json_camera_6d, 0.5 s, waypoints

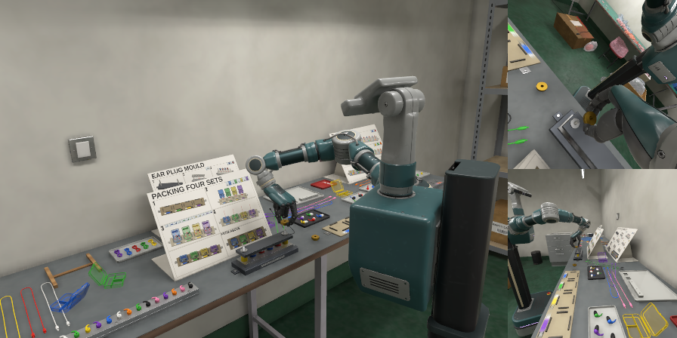R 111 184 1322, 4 96 28, 83 12 -54, 21, tips 14 28 125, 23 63 125, 6 64 126, -10 43 56, -22 42 51. Base. Camera 668, -5 -96 -27
{"arm": {"position": [0.111, 0.184, 1.322], "rotation": [0.552, -0.256, 0.794, 0.833, 0.124, -0.539], "gripper": 0.021, "thumb": [0.014, 0.028, 0.125], "index": [0.023, 0.063, 0.125], "middle": [0.006, 0.064, 0.126], "ring": [-0.010, 0.043, 0.056], "little": [-0.022, 0.042, 0.051]}, "base": [0.000, 0.000, 0.000]}

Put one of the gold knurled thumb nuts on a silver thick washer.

{"arm": {"position": [0.112, 0.197, 1.338], "rotation": [0.659, -0.236, 0.714, 0.751, 0.154, -0.642], "gripper": 0.006, "thumb": [0.016, 0.044, 0.120], "index": [0.022, 0.057, 0.123], "middle": [0.006, 0.054, 0.122], "ring": [-0.010, 0.043, 0.055], "little": [-0.021, 0.041, 0.051]}, "base": [0.000, 0.000, 0.000]}
